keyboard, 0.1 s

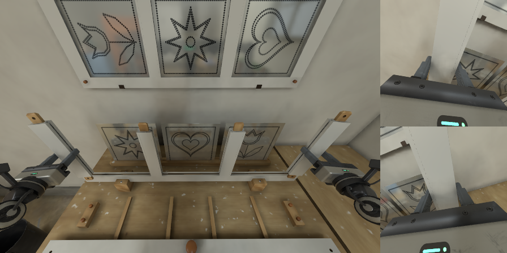R 469 371 323, 4 8 100, 100 8 -5, 56. L -464 372 314, -6 7 100, 99 -9 6, 56. Base. Head 0 38. Camera 1370, 0 61 79, 100 0 0

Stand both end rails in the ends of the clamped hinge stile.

R> d6 f1 w5 i1 q1 l1 x10 L> a5 f2 w7 i1 e1 j1 x10
